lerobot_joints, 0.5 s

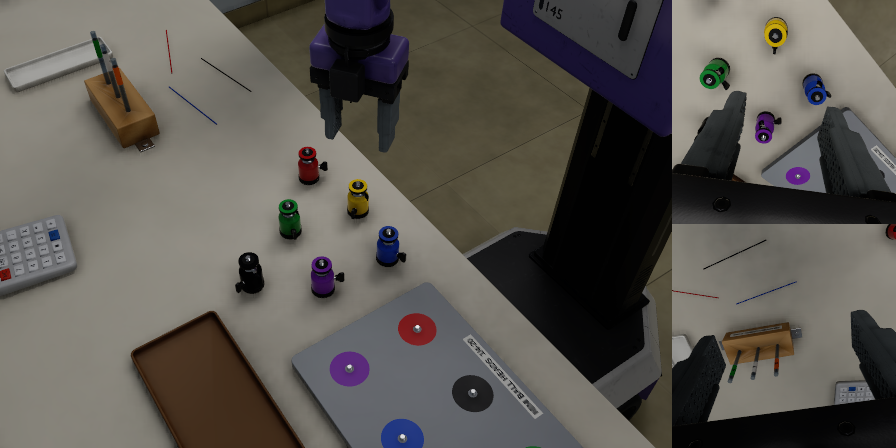R joints 130 40 72 67 60 141 152, 552 -294 289, 0 0 -100, 0 100 0, 94. L joints 147 -6 31 75 14 -88 94, 527 27 177, -1 0 -100, -58 82 1, 55. Torso joints 662. Camera 889 560 741, -35 -57 -75, -84 54 -2
{"right_j1.pos": 129.6, "right_j2.pos": 39.7, "right_j3.pos": 72.2, "right_j4.pos": 66.8, "right_j5.pos": 59.9, "right_j6.pos": 141.0, "right_j7.pos": 152.0, "right_grip.pos": 100, "left_j1.pos": 146.8, "left_j2.pos": -6.4, "left_j3.pos": 30.6, "left_j4.pos": 74.9, "left_j5.pos": 13.8, "left_j6.pos": -87.9, "left_j7.pos": 93.7, "left_grip.pos": 58, "t1.pos": 662.4}

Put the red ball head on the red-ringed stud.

{"right_j1.pos": 129.6, "right_j2.pos": 39.6, "right_j3.pos": 72.3, "right_j4.pos": 66.9, "right_j5.pos": 59.9, "right_j6.pos": 141.0, "right_j7.pos": 152.1, "right_grip.pos": 100, "left_j1.pos": 136.6, "left_j2.pos": -11.0, "left_j3.pos": 41.2, "left_j4.pos": 63.8, "left_j5.pos": 6.0, "left_j6.pos": -91.4, "left_j7.pos": 115.5, "left_grip.pos": 58, "t1.pos": 662.6}
